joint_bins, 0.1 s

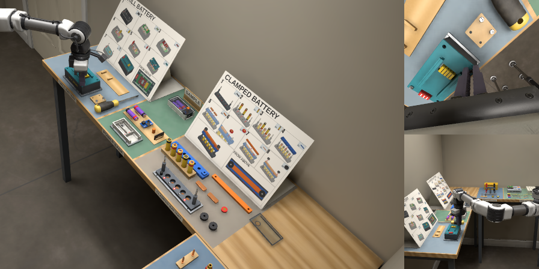R joints -42 95 86 93 -95 -93 162, 782 -47 64, 1 0 -100, -55 -83 0, 8. Torso joints 565. Base. Camera 144 -1223 1111, 56 46 -69, 74 -65 17

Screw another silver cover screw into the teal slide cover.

128 128 128 128 128 128 128 53 128 128 128 128
